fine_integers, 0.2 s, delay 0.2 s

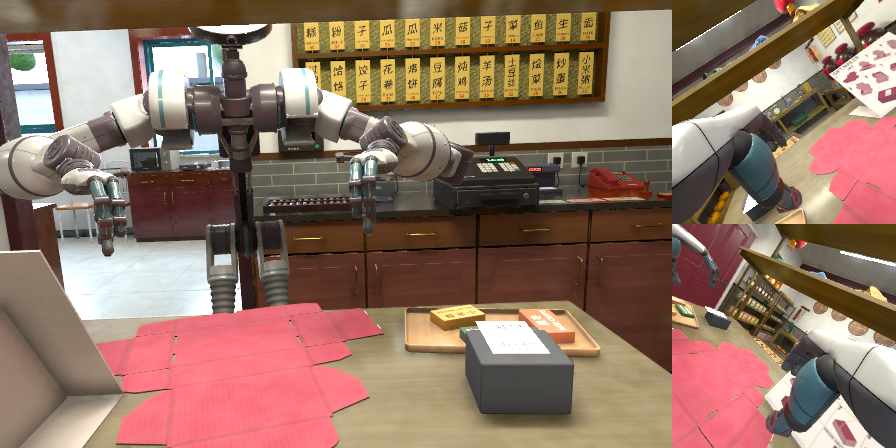R 675 -244 204, 45 18 -87, 79 37 49, 77, tips 22 9 153, 30 106 155, 6 107 154. L 745 223 220, 47 -17 -87, -80 32 -50, 77, tips 22 -9 154, 30 -106 155, 6 -107 154. Base. Camera 1620 1 386, -96 18 -19, 19 98 -4
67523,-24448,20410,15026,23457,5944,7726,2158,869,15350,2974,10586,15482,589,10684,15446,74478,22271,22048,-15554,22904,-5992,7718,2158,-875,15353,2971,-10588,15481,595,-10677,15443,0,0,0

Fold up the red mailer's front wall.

68544,-22534,11636,13952,25391,5032,6233,2160,1300,15349,2971,9882,15488,591,9973,15451,79303,18999,14565,-14611,24599,-5287,6226,2141,-1724,15350,2970,-9852,15486,596,-9836,15445,17,15,0
